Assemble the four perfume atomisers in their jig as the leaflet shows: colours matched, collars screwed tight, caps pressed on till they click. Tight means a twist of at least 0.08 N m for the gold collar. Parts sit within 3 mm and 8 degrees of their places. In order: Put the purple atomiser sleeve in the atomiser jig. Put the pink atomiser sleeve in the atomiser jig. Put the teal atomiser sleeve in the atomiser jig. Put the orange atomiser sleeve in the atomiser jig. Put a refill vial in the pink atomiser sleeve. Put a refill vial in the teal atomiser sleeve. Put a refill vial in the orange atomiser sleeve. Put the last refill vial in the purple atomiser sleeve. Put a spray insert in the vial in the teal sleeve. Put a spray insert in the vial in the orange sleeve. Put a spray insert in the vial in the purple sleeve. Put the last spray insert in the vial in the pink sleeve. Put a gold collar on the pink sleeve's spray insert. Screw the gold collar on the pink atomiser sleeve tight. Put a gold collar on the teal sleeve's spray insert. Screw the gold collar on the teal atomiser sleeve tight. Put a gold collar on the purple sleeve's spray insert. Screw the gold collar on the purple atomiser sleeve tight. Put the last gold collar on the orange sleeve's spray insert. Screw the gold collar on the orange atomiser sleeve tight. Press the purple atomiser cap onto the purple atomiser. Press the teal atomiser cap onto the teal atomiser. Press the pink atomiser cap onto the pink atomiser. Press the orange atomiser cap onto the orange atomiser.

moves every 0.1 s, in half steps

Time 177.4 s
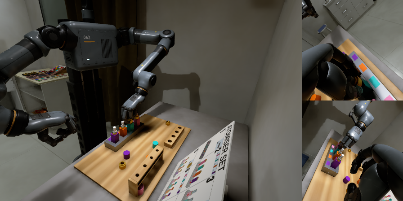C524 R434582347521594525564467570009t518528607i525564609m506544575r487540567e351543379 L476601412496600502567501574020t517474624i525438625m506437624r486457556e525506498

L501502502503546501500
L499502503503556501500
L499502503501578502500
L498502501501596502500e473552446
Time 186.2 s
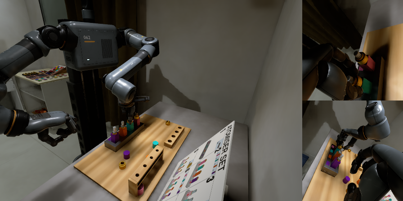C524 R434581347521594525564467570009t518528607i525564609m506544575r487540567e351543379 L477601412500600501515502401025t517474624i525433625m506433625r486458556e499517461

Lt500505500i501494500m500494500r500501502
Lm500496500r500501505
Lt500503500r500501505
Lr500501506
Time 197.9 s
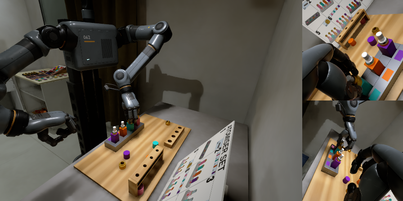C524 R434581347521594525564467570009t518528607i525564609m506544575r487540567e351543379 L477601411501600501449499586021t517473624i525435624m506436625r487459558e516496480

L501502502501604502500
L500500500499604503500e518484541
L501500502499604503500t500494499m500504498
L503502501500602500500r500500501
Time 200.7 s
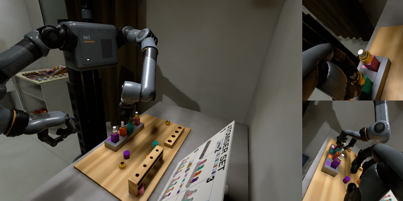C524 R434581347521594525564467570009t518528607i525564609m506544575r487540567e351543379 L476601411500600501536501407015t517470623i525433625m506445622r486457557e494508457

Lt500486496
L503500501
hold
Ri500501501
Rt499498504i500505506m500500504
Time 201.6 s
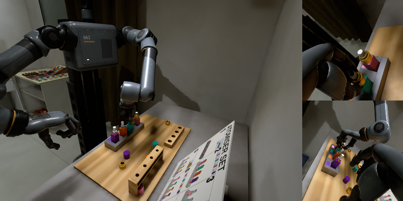C524 R434581347521594525564467570062t516502624i528596626m506566617r487540567e351543379 L476601411500600501535501406014t516470623i525434625m506445622r486457557e494508456

Rm500539508
Rm500518500 Lt503487497i499512497
hold
Rt500499500 Lt502490498i499509498
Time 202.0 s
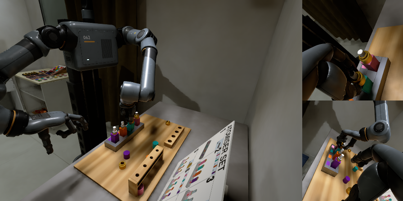C524 R434581347521594525564467570096t517487622i529602625m506606625r487540567e351543379 L476601411500600501535501406014t517470623i525433625m506445622r486457557e494508456

Lt500497499i500503499
Lt500501500i500500499m500499500
L501500502t500501500i500499500m500498500
Lt500502500i500498500m500497500
Lt500502499i500498500m500497500
Lt500506500i500495500m500492501r500501501
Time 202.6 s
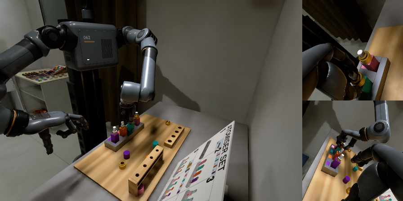C524 R434581347521594525564467570096t517487622i529602625m506607625r487540567e351543379 L477601411500600501535501406020t516473623i526430625m506442622r486457557e494508456

Lt501507500i500495500m500487502r500501505
Li500498500m500488502r500503507
Lm500492501r500502507
hold
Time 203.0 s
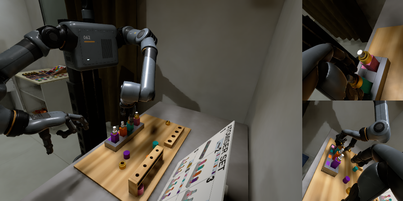C524 R434581347521594525564467570096t517487622i529602625m506607625r487540567e351543379 L477601411500600501535501406034t517479623i526427625m506429624r487460564e494508456

Lr500500503
hold
hold
R503500501500502500500t500505502i500499500m500497500 L500496500
R516508505497504504500t500511502i499494500m500492500 L500478500
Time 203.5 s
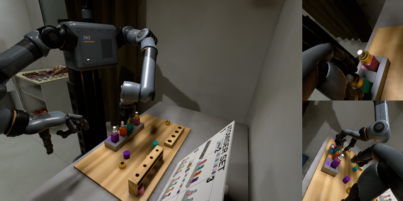C524 R434581347521594525564467569096t517488622i529601625m506606625r487540567e351543379 L477601411500600501535501406035t517480623i526427625m506428624r487460567e494508456

R533518510494508506500t500513502i499490500m500489500 L501460502
R552532515491512509500t499512500m500489500 L506460506500494500500
R567546518491514512500t499510500i499492499m500489500 L511468512501484502500
R579556521488518516500t500509500i499491500m500488500 L525478525505464504500
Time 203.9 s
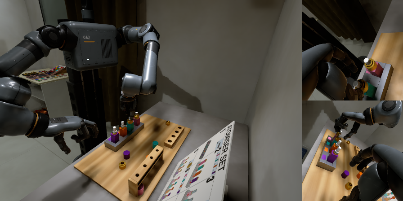C524 R444589350516597518571476566071t517504624i527590625m506593625r487540567e355546379 L477593412500600501540501408035t517480623i526427625m506428624r487460567e498502459

R584558520488520516500t500512500i499490500m500488500 L539482538507446505500
R585560522485520515500t500511500i499489500m500488500 L547484549509430509500
R585560522485518515500t500509500i499491500m500489500 L553484555507422510500
R580556522487518514500t500501500m500494500 L556484561508418511500
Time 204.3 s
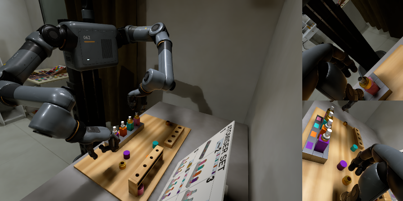C524 R462602353506600508582491556044t517516624i526577625m506577625r487540567e366551378 L487589422493600505579509439035t517480623i526427625m506428624r487460567e513499474

R572552520488516511500t500502500m500496500 L556484561507418512500e564486613
R556542515489512508500t500499499i500498499 L556484561505418513500e553484623
R537528509492510507500t500505499i500497499m500497499r500500499 L556484561502418512500e542486636
R517514507t500503500i500500499m500500499r500501500 L554486562499418514500e528490644
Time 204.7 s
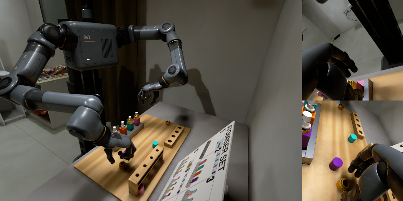C524 R474611356498600500587501548039t517518623i526573624m506573625r487540567e376554379 L499586435482598501598518497035t517480623i526427625m506428624r487460567e525496501

R504504503t500502500i500501500m500501500 L553486564497418515500e512490648
Rr500500501 L553486564496420514500
L552486563494420510500
L549486557491426509500
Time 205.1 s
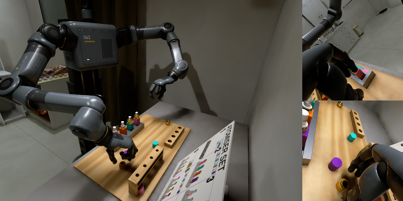C524 R475612356498600500588501548038t517520623i526574624m506574625r487540567e376554379 L510583448477596485580528554035t517480623i526427625m506428624r487460567e525494533

L542488552491434509500
L531492540494450506500
L521496525496466502500
L510498510498484501500
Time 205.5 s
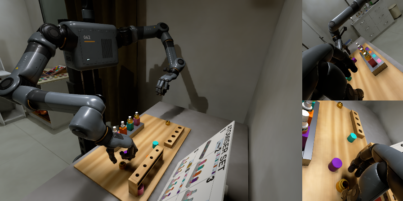C524 R475611356499600500588501548038t517520623i526574624m506574625r487540567e376554379 L517581456481594473554533578035t517480623i526427625m506428624r487460567e517493552

L504500503
L502500499500500500500
hold
R501502502
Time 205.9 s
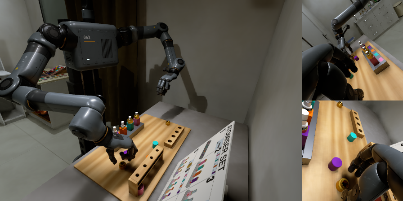C524 R475612356498600500588501548038t517520623i526574624m506574625r487540567e376554379 L518581456481594472550534580035t517480623i526427625m506428624r487460567e517493553

R501516502
R501528502
R500534500
R500534500t500502500i500498500m500497500
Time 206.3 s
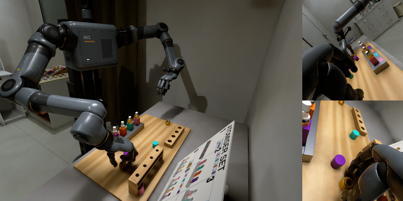C524 R475617356498600500588501548038t517520623i526574624m506574625r487540567e378555380 L518581456481594472550534580035t517480623i526427625m506428624r487460567e517493553

R498522501t500505500i500496500m500495500
Rm500495500
Rt500504500i500496500m500495500
Rt500503500i500496500m500495500
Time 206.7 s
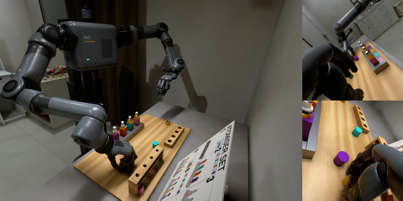C524 R475620357499600500588501548028t517525623i526570624m506569625r487540567e378556381 L518581456481594472550534580035t517480623i526427625m506428624r487460567e517493553

Rt500503500i500496500m500495500
Rt500504500i500496500m500495500
Rt500501500i500496500m500494500
Ri500501500m500499499
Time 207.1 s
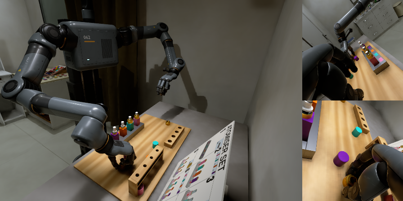C524 R475620357499600500588501548022t517526624i525566625m506564625r487540567e378556381 L518581456481594472550534580035t517480623i526427625m506428624r487460567e517493553

R500500500t501511497i500496499m500495497r500500498
Rt502523493i499492497m500491495r500500497
Rt503528490i499487496m500487495r500500497
Ri499487496r500500497
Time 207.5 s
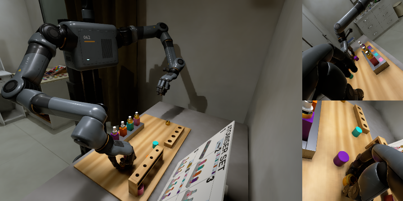C524 R475620357498600500588501548019t517529623i525565624m506563624r487540565e378556381 L518581456481594472550534580035t517480623i526427625m506428624r487460567e517493553

Ri499486496m500487495r500500497
Rt502525491m500487494r500500497
Rr500500497
R500496500
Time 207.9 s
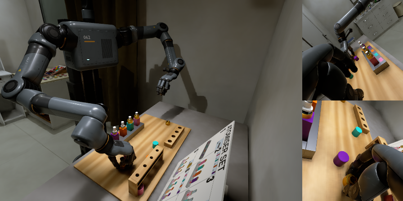C524 R475620357499600500588501548018t517529623i525565624m506563624r487540561e378556381 L518581456481594472550534580035t517480623i526427625m506428624r487460567e517493553

R499480503500496500500r500501497
R497460506500488500500
R492446515500466500500
R488440525500442500500r500501498
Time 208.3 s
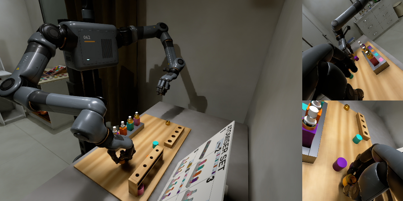C524 R474612358499600499581502559018t517529623i525565624m506563624r487541558e378554379 L518581456481594472550534580035t517480623i526427625m506428624r487460567e517493553

R486444533500426500500
R483450536500418500500
R483452536501416502500
R483456536501416502500
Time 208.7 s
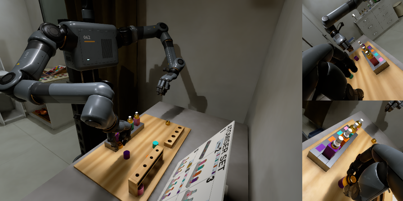C524 R471601366499600499534502594018t517529623i525565624m506563624r487542556e385548374 L518581456481594472550534580035t517480623i526427625m506428624r487460567e517493553

R483460539503416501500
R484462541501414502500e544456481
R485466540501416502500e540432469
R483468536501416502500e538422470
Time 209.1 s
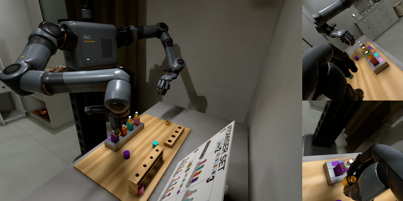C524 R467592374499600499471501596018t517529623i525565624m506563624r487542556e393538370 L518581456481594472550534580035t517480623i526427625m506428624r487460567e517493553

R482472537501416502500e539422476
R483476539501416502500e541422483
R483484536499420503500e542424489
R484492534499428503500e538430495
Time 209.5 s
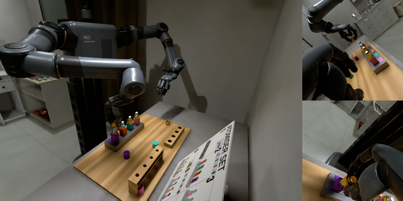C524 R464587382499600499421500561018t517529623i525565624m506563624r487542556e401521366 L518581456481594472550534580035t517480623i526427625m506428624r487460567e517493553

R488506525501446502500e532450501
R492516514501466502500e524468503
R497512506501484502500
hold
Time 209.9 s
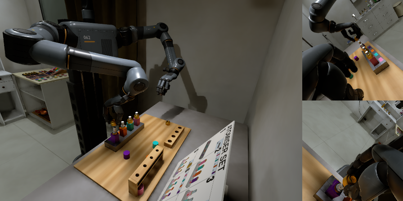C524 R462589386498600499407498535018t517529623i525565624m506563624r487542556e407514366 L518581456481594472550534580035t517480623i526427625m506428624r487460567e517493553

hold
R501516502498500501500
R501532502496500502500
R501540502
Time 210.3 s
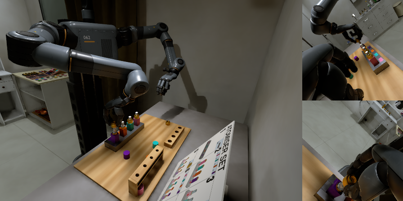C524 R462593386497600498406498535018t517529623i525565624m506563624r487542556e408516366 L518581456481594472550534580035t517480623i526427625m506428624r487460567e517493553

R502536499
R500522500
hold
hold
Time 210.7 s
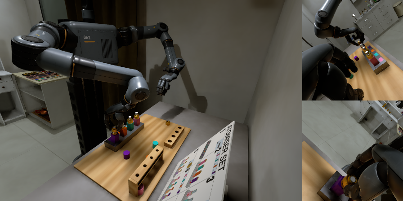C524 R462598386496600498407498535018t517529623i525565624m506563624r487542556e409518367 L518581456481594472550534580035t517480623i526427625m506428624r487460567e517493553

hold
R500500500
R500508500t503520494i499489497m500489496r500501500
R497520499t503517495i499491497m500491496
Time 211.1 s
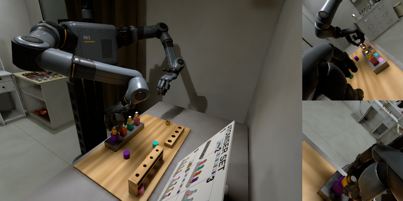C524 R462599386497600498406498535019t517529623i525565625m506563625r486543556e409519367 L518581456481594472550534580035t517480623i526427625m506428624r487460567e517493553

R497520499t502514496i499492497m500492497
R498510501t501513497i499492498m500493498
R498508501500526500500t501512497i499493498m500495498
R499508498500570500500t501512497i500494499e475502491
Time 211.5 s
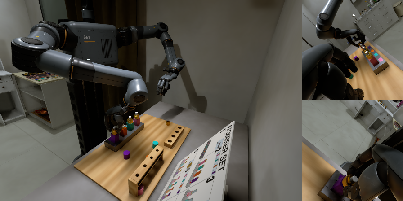C524 R462600386496600498413498549019t517527623i525564624m506562624r486543556e408520367 L518581457481594472550534580035t517480623i526427625m506428624r487460567e517493553

R498508496500598500500t501512497i500495499m500496499e453500485
R498502496502608499500t501511497e438498482
R496502497502612499500m500496499
R496502497502612499500t501510498
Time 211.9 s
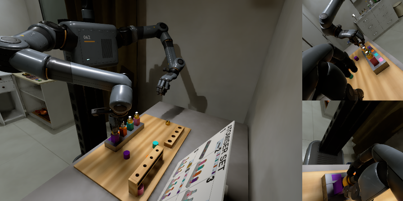C524 R461601386496600500475499597020t517528623i525565624m506563625r486543556e395519364 L518581456481594472550534580035t517480623i526427625m506428624r487460567e517493553

R497502499502610499500e409480488
R497502499502610499500i500495499
R496502497502608499500
R496502497500602500500
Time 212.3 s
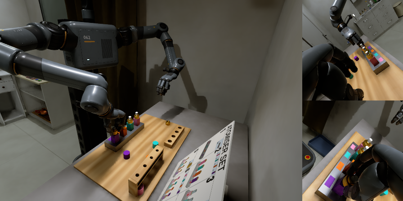C524 R461601386497600502553500585020t517528623i525565625m506563625r486543556e376514363 L518581456481594472550534580035t517480623i526427625m506428624r487460567e517493553

R497504499500594500500t501509498
R497504499501576497500
R496502500501564497500
R496502502502558499500
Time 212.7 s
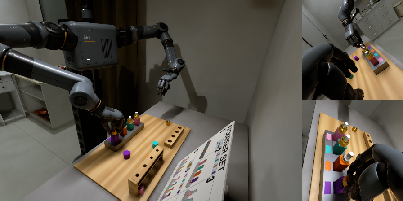C524 R461601386499600502590500543020t517528623i525565625m506563625r486543556e365509364 L518581457481594472550534580035t517480623i526427625m506428624r487460567e517493553

R497502504502558499500e452540517
R497504504502566499500
R497502504499570498500
R497502504499578498500
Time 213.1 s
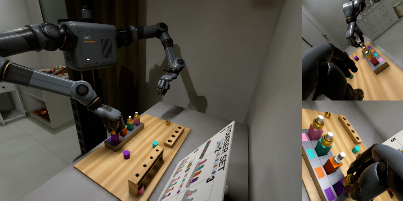C524 R461601387500600502600500495020t517528623i525565625m506563625r486543556e355519368 L518581456481594472550534580035t517480623i526427625m506428624r487460567e517493553

R499504503499594498500e477602537
R501504502499606498500
R498502501500612500500
R499502503500594500500t501505499i500497499m500497499
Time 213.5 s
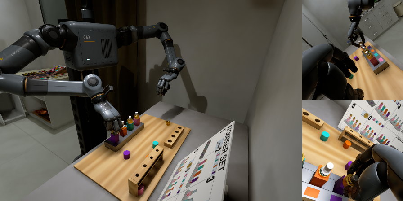C524 R461601387503600501568499427020t517528623i525565625m506563625r486543556e355542377 L518581456481594472550534580035t517480623i526427625m506428624r487460567e517493553

R499502503498552501500t500501500i500499500m500499500
Rt500499500i500501500m500501500
Rt500499500i500502500m500502500
R500500500500500500500t500498500i500502500m500502500
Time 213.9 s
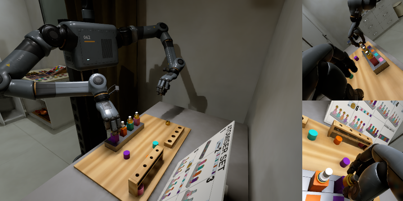C524 R461601387502600499558498418024t516526624i525567625m506565625r486543556e359549380 L518581456481594472550534580035t517480623i526427625m506428624r487460567e517493553

Rt500498500i500503500m500503500
Rt500495500i500505500m500507500r500499503
R500500500t500496500r500498506
Ri500502500r500497507
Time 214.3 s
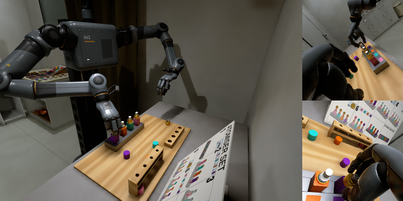C524 R461601387502600499558498418033t516522624i526572625m506571625r487541561e359549380 L518581456481594472550534580035t517480623i526427625m506428624r487460567e517493553

Rr500499506
R500498500500484500500r500500504
R503492501500440504500r500500503e474436469
R502488499498406505500e465398457
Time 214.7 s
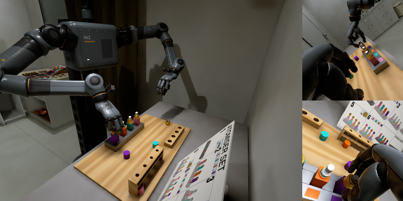C524 R462600387500600499579500439034t516521624i526572625m506572625r487540566e357543377 L518581457481594472550534580035t517480623i526427625m506428624r487460567e517493553

R499488498499392503500e472386461
R498492501501394502500
R499496498502410499500
R501496497502422499500
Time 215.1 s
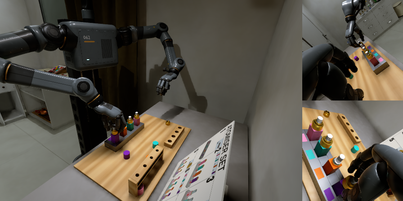C524 R461599387498600499600502508034t516521624i526572625m506572625r487540567e354522369 L518581456481594472550534580035t517480623i526427625m506428624r487460567e517493553

R501498497502426499500
R501498497502430499500
R500498496500432500500
R499498498501428502500
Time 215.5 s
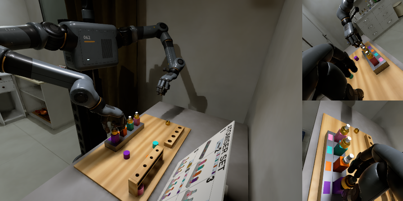C524 R461599386499600499582502558034t516521624i526572625m506572625r487540567e362512365 L518581456481594472550534580035t517480623i526427625m506428624r487460567e517493553

R500498500501418502500
R502498504501408502500
R502498504503400501500
R501498502503392501500
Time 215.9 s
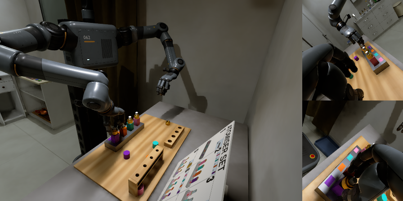C524 R461599386500600499524501597034t516521624i526572625m506572625r487540567e375517363 L518581456481594472550534580035t517480623i526427625m506428624r487460567e517493553

R501498502501390502500e594524501
R503498501499390503500
R503500501498390501500
R501500502498390501500e581506515
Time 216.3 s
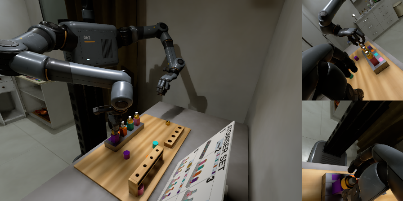C524 R461599386500600500446500584034t516521624i526572625m506572625r487540567e394522364 L519581456481594472550534580035t517480623i526427625m506428624r487460567e517493553

R500502500498388501500
R500504500496390502500
R501506502496392502500e555484513
R501506502498394501500t500503500i500498500m500497500e549468510
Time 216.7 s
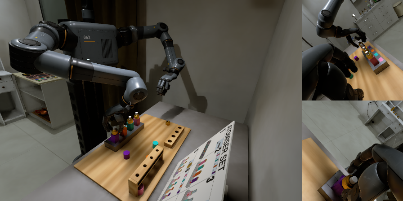C524 R462600385500600499401500517034t516521624i526572625m506572625r487540567e407520367 L518581456481594472550534580035t517480623i526427625m506428624r487460567e517493553

R501504502499430503500t500505500i500495500m500494500
Rt500505500
R498502501498496501500t500505500i500495500m500494500
Rt500504500i500495500m500494500
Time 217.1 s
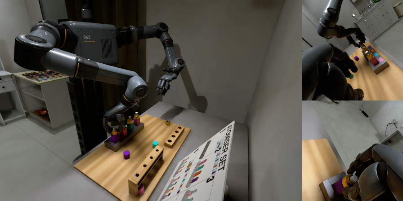C524 R462600386499600499400499496023t516526624i525567625m506565625r487540567e410518368 L518581456481594472550534580035t517480623i526427625m506428624r487460567e517493553

Rt500499500i499495500m500494500
R500500500t501502499i500499499m500499499
Rt501507498i500498499m500498498r500500499
Rt501512497i500497499m500498498r500500497
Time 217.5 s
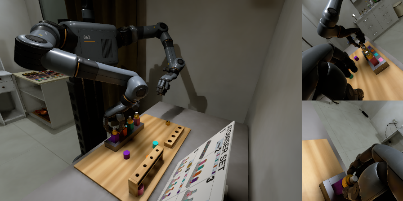C524 R462600386499600499400499496021t517527623i525565625m506564624r487540566e411518368 L518581456481594472550534580035t517480623i526427625m506428624r487460567e517493553

Rt501512497i500495499m500496498
Rt501510498r500500497
Rm500495498r500500497
Rr500500497
